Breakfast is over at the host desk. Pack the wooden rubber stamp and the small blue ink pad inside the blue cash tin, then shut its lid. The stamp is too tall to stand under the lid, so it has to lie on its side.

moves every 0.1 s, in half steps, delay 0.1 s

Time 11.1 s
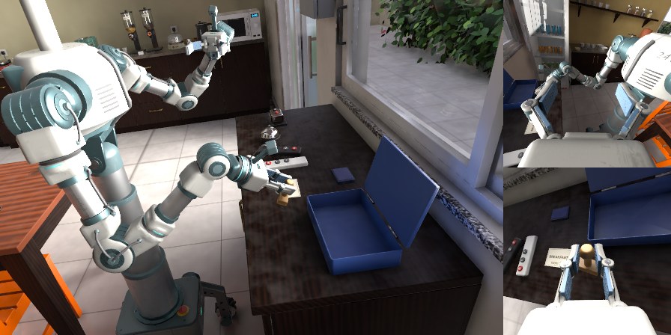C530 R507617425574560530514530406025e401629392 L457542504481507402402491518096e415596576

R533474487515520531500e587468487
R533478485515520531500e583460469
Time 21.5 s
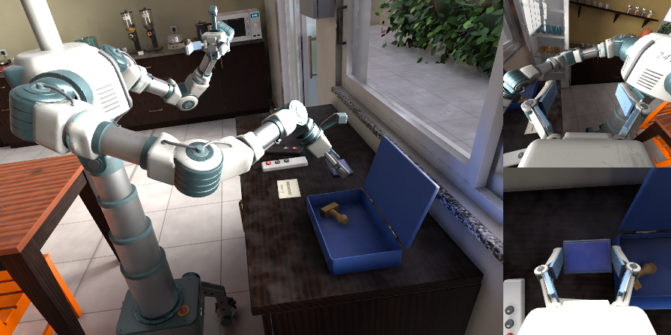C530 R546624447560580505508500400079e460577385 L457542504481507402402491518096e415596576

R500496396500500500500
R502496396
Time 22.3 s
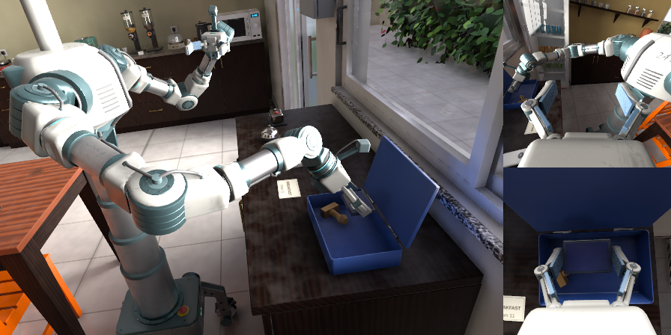C530 R548624404560580505508500400079e448575357 L457542504481507402402491518096e415596576

R508522452498502498500
R507522468
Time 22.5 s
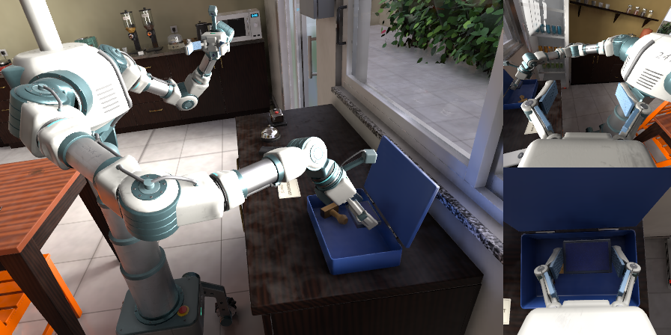C530 R549626397559580505508500400079e446575355 L457542503481507402402491518096e415596576

R503514484
R498502498500500500500
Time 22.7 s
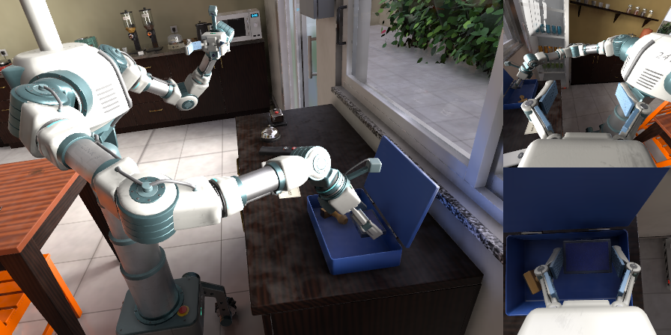C530 R550629393560580504507499400079e446576355 L457542503481507402402491518096e415596576

hold
hold
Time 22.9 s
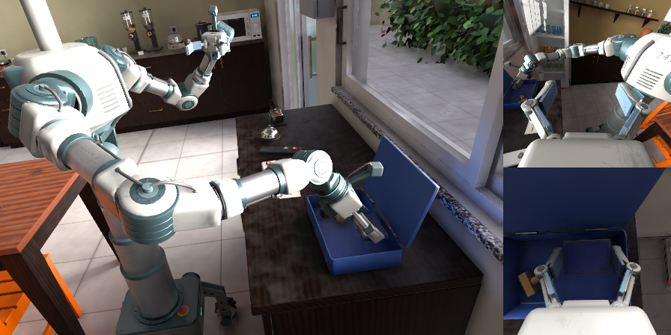C530 R550630392560580504507499400079e446576355 L457542503481507402402491518096e415596576

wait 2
R498494502
R498494504
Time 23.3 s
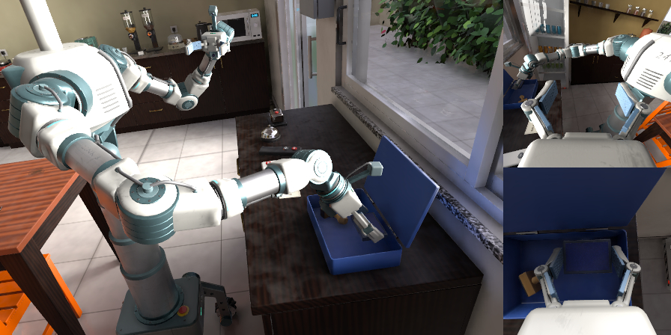C530 R550630392560580504507499400079e446576355 L457542503481507402402491518096e415596576

hold
hold
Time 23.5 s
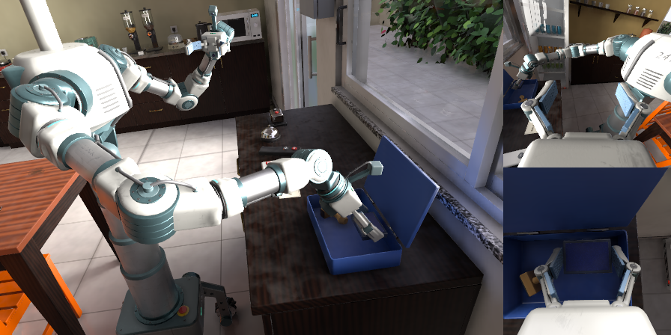C530 R550630393560580504507499400079e446576355 L457542503481507402402491518096e415596576

hold
R496514500500498500500
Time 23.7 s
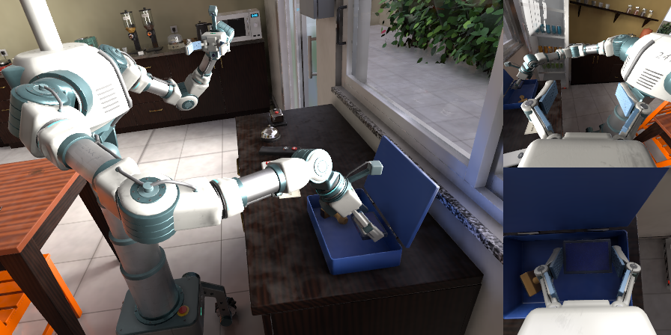C530 R550630393560580504507499400079e446576355 L457542503481507402402491518096e415596576

R496532502
R496546502502498500500
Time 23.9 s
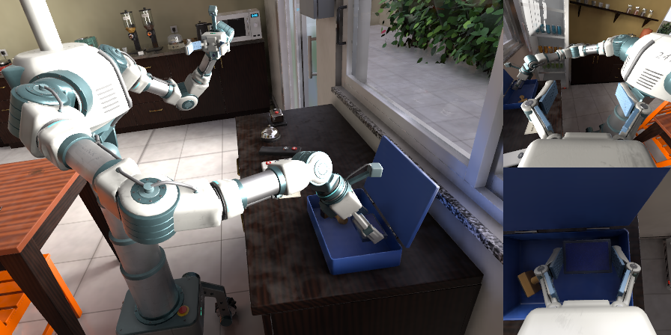C530 R550632393560580504508499400079e446576355 L457542503481507402402491518096e415596576

R496546500
R494538502
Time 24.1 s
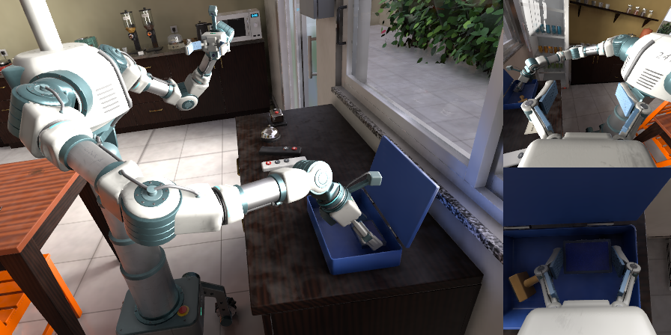C530 R550638393559580505508500400079e446578356 L457542503481507402402491518096e415596576

R496524502500500500513
hold
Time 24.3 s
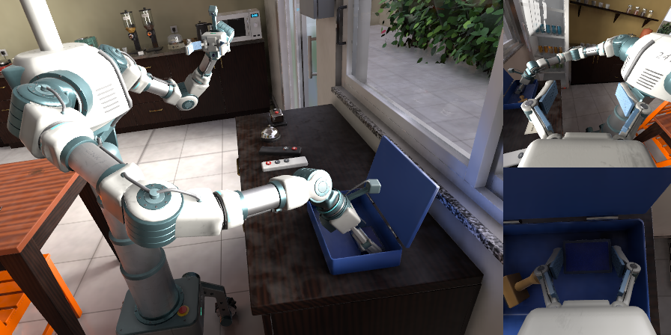C530 R550642393560580505509500400079e445580357 L457542503481507402402491518096e415596576

R496500500
hold
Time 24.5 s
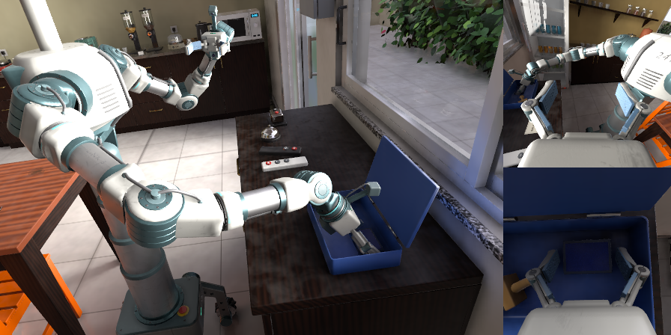C530 R549643393559580505509500400092e445581358 L457542503481507402402491518096e415596576

hold
hold
R492474500e502486492
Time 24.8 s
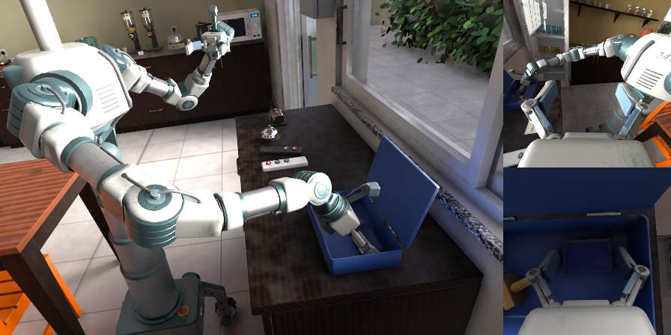C530 R549643393559580505509500400092e445581358 L457542503481507402402491518096e415596576

R486452499500502500504
R484438497504506500500
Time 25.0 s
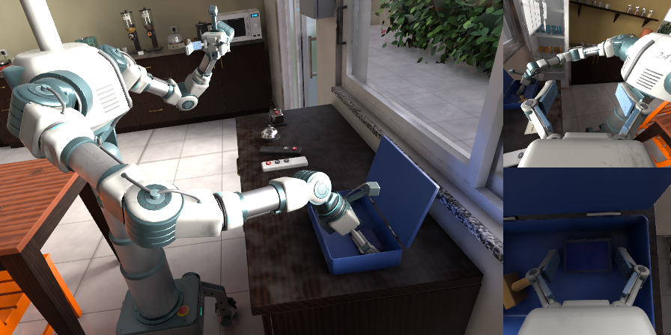C530 R549641393559580505508500400092e445580357 L457542503481507402402491518096e415596576

R488432496508510500500
R492436494512516502500
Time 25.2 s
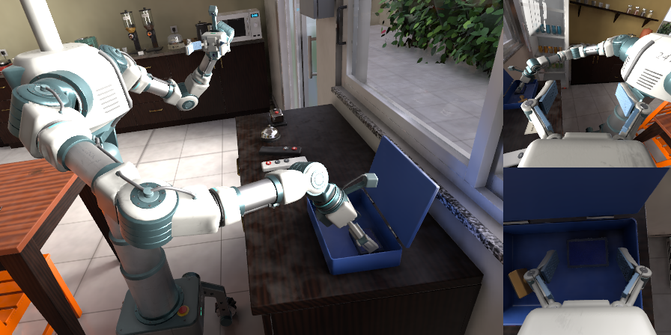C530 R547635393560580505506501400096e444577354 L457542503481507402402491518096e415596576

R498442492518522503500
R504446492520526503500
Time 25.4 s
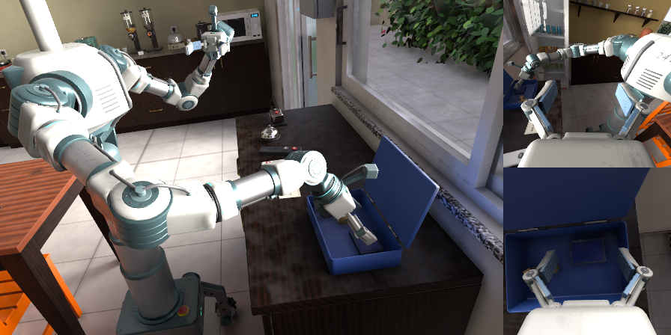C530 R547628392559580505501506400096e444575352 L457542503481507402402491518096e415596576

R508450490522528503500
R508454492522530503500
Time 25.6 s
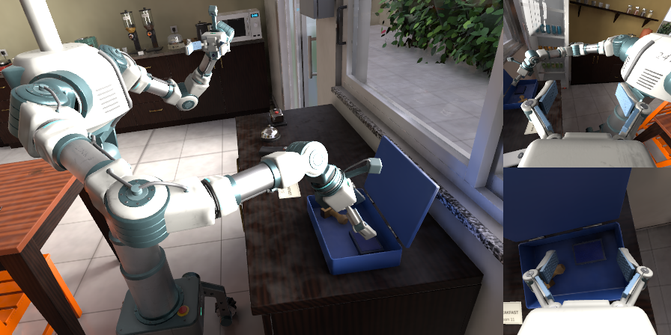C530 R547623391559580505491513401096e444574351 L457542503481507402402491518096e415596576

R508454492522530501500
R508452490522530501500
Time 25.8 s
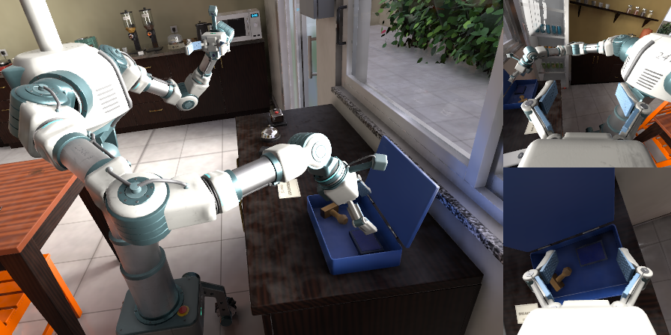C530 R549618390559581505480521404096e444573352 L457542503481507402402491518096e415596576

R506452490522530503500
R506454490522530503500
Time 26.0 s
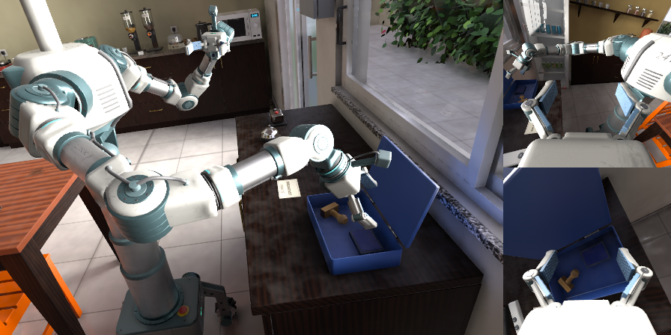C530 R550613389559580505469529409096e445572352 L457542503481507402402491518096e415596576

R508456492522530503500
R512456492522530503500
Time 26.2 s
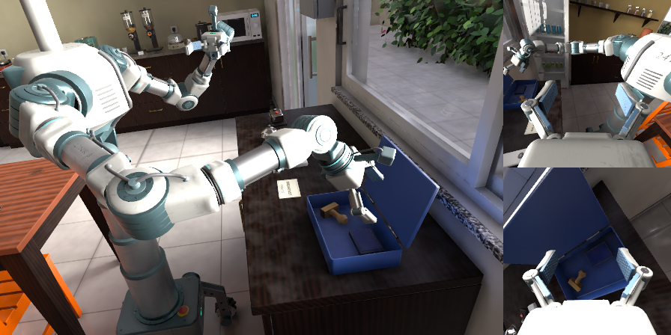C530 R551609388559581505459536416096e446571352 L457542503481507402402491518096e415596576

R516458493522530503500
R524464493522530501500
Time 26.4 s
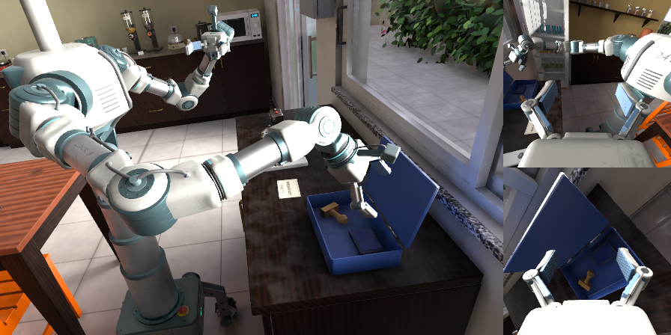C530 R552604387559581505449542425096e447569353 L457542503481507402402491518096e415596576

R532470495522530501500
R538478497520528503500
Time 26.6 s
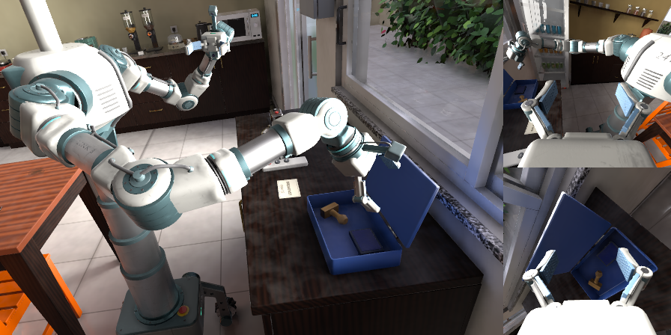C530 R555601386559581505441547435096e449568355 L457542503481507402402491518096e415596576

R540482498518526501500
R534486499516522501500
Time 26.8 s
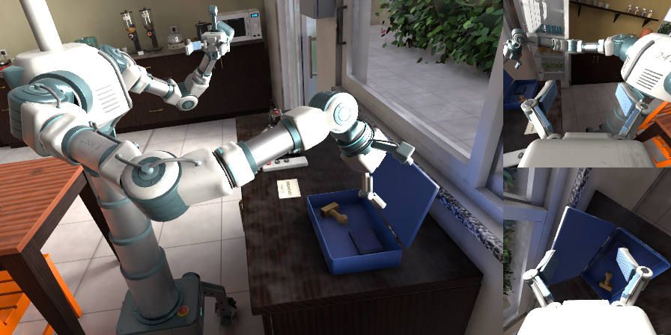C530 R560598386558581506434551446096e452567359 L457542503481507402402491518096e415596576

R524490499512518500500
R512494500
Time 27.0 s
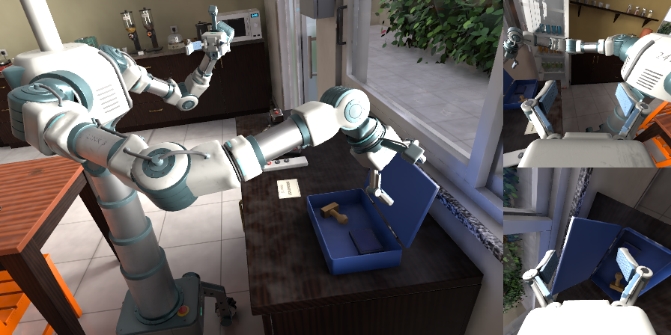C530 R564597385558581506429554455096e455566363 L457542503481507402402491518096e415596576

R502494500
hold
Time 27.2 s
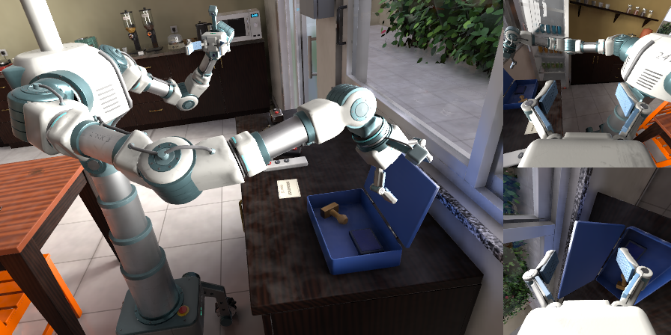C530 R566597385558581505427555459096e456565365 L457542504481507402402491518096e415596576

hold
hold
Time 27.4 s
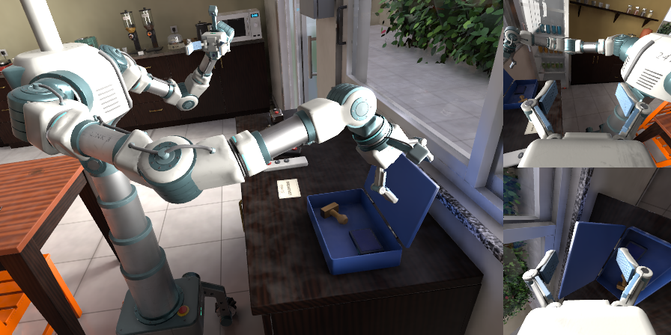C530 R566597385558581505427555459096e456565365 L457542503481507402402491518096e415596576

hold
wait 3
R508510500
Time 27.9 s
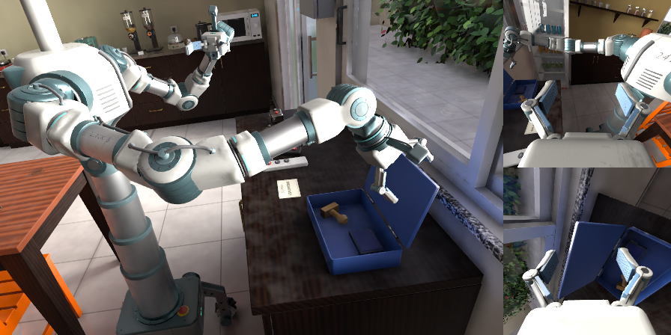C530 R566597385559581505427555459096e456565365 L457542503481507402402491518096e415596576

R520524503500502500500
R526536505
